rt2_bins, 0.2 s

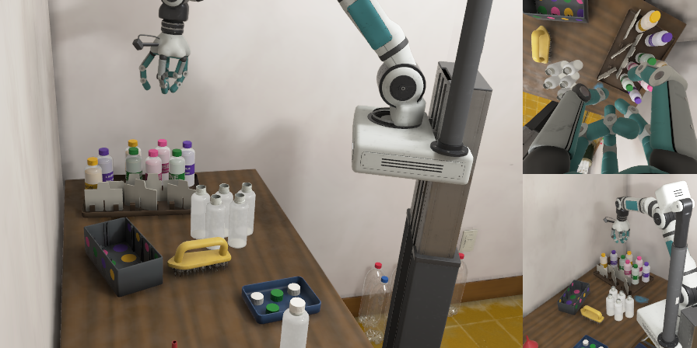R 685 41 386, 7 6 -100, -13 -99 -7, 16, tips 0 -16 147, 51 -16 147, 9 13 147, -9 13 147, 20 7 93. Base. Camera 226 1565 854, 11 -90 -41, -99 -15 6

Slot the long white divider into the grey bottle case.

0 153 122 106 124 131 156 229 128 128 128 128 128 128 128 128 128 128 128 128 128 128 128 128 128 128
